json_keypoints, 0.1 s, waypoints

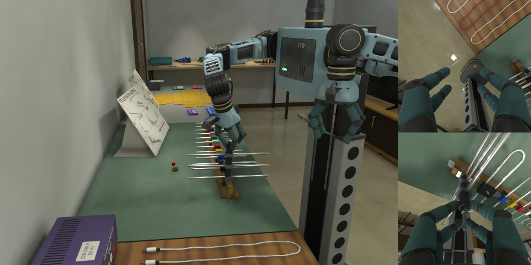R 397 75 187, -32 -9 -94, 24 -97 1, 14, tips 18 -15 131, 19 15 130, -19 6 128, -19 -7 128. L 294 409 313, -2 1 -100, 56 -83 -1, 50, tips 19 33 131, 19 -33 131, -19 -33 131, -19 33 131. Base. Camera 864 990 579, -33 -88 -33, -93 36 -1
{"right": {"points": [434.5, 86.0, 300.0, 392.4, 91.7, 186.5, 400.8, 58.3, 186.9], "thumb": [18.1, -15.5, 130.7], "index": [18.6, 15.2, 130.4], "middle": [-18.6, 5.9, 127.9], "ring": [-18.6, -6.9, 127.8]}, "left": {"points": [296.3, 408.4, 432.9, 313.9, 380.3, 312.4, 274.7, 438.1, 313.4], "thumb": [18.6, 33.1, 130.8], "index": [18.6, -32.9, 130.8], "middle": [-18.6, -32.8, 131.1], "ring": [-18.6, 32.8, 130.9]}, "base": [0.0, 0.0, 0.000]}

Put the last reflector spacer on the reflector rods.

{"right": {"points": [436.2, 84.9, 299.4, 390.9, 98.1, 186.5, 402.4, 51.9, 186.6], "thumb": [18.1, -22.1, 130.8], "index": [18.6, 22.3, 130.6], "middle": [-18.6, 17.6, 129.6], "ring": [-18.6, -17.0, 129.5]}, "left": {"points": [296.3, 408.6, 432.2, 314.3, 380.4, 311.7, 274.8, 438.9, 312.8], "thumb": [18.6, 33.7, 130.9], "index": [18.6, -33.7, 130.4], "middle": [-18.6, -32.4, 130.9], "ring": [-18.6, 32.4, 131.0]}, "base": [0.1, -0.1, 0.000]}
